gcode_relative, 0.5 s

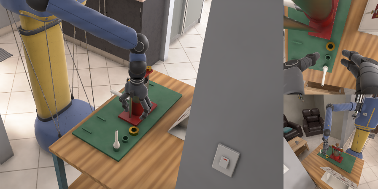R 932 -343 1022, -1 -1 -100, 99 17 -1, 65, tips 0 -45 176, 15 43 178, -15 43 178. Base. Camera 1561 -1261 2030, -42 65 -63, 82 57 5

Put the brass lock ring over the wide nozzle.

G91 G1 X-4.3 Y-2.8 Z-82.7 A0.0 B0.0 C0.0 S66.0
